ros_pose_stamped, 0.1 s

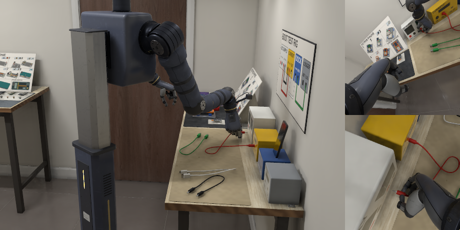R 609 -223 27, 62 5 -78, -66 -50 -56, 1, tips 18 35 106, 19 57 107, 6 45 62, -10 43 56, -22 41 51. L 487 159 131, 10 -9 -99, -76 64 -14, 13, tips 15 -27 124, 15 -66 125, 6 -43 74, -10 -40 66, -22 -39 60. Base. Camera -898 -1190 685, 69 66 -30, 69 -72 1
right_pose: {position: {x: 0.6089, y: -0.2234, z: 0.0270}, orientation: {x: -0.822, y: 0.462, z: -0.274, w: 0.186}}
right_gripper: {position: 0.0012}
right_thumb: {thumb_x: 0.0177, thumb_y: 0.0347, thumb_z: 0.1059}
right_index: {index_x: 0.0186, index_y: 0.0566, index_z: 0.1074}
right_middle: {middle_x: 0.0065, middle_y: 0.0452, middle_z: 0.0624}
right_ring: {ring_x: -0.0100, ring_y: 0.0432, ring_z: 0.0558}
right_little: {little_x: -0.0218, little_y: 0.0415, little_z: 0.0507}
left_pose: {position: {x: 0.4872, y: 0.1591, z: 0.1315}, orientation: {x: -0.422, y: 0.904, z: -0.064, w: 0.028}}
left_gripper: {position: 0.0126}
left_thumb: {thumb_x: 0.0146, thumb_y: -0.0269, thumb_z: 0.1244}
left_index: {index_x: 0.0153, index_y: -0.0656, index_z: 0.1253}
left_middle: {middle_x: 0.0064, middle_y: -0.0435, middle_z: 0.0743}
left_ring: {ring_x: -0.0099, ring_y: -0.0403, ring_z: 0.0659}
left_little: {little_x: -0.0216, little_y: -0.0390, little_z: 0.0600}
base: {forward: 0.0000, left: 0.0000, turn_left: 0.000}

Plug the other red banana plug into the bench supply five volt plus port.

right_pose: {position: {x: 0.6123, y: -0.2276, z: 0.0280}, orientation: {x: -0.816, y: 0.474, z: -0.277, w: 0.183}}
right_gripper: {position: 0.0000}
right_thumb: {thumb_x: 0.0187, thumb_y: 0.0397, thumb_z: 0.1039}
right_index: {index_x: 0.0195, index_y: 0.0516, index_z: 0.1046}
right_middle: {middle_x: 0.0065, middle_y: 0.0444, middle_z: 0.0626}
right_ring: {ring_x: -0.0101, ring_y: 0.0435, ring_z: 0.0557}
right_little: {little_x: -0.0213, little_y: 0.0412, little_z: 0.0512}
left_pose: {position: {x: 0.4872, y: 0.1589, z: 0.1314}, orientation: {x: -0.422, y: 0.904, z: -0.064, w: 0.028}}
left_thumb: {thumb_x: 0.0144, thumb_y: -0.0269, thumb_z: 0.1241}
left_index: {index_x: 0.0147, index_y: -0.0659, index_z: 0.1248}
left_middle: {middle_x: 0.0063, middle_y: -0.0432, middle_z: 0.0748}
left_ring: {ring_x: -0.0099, ring_y: -0.0405, ring_z: 0.0666}
left_little: {little_x: -0.0214, little_y: -0.0390, little_z: 0.0601}
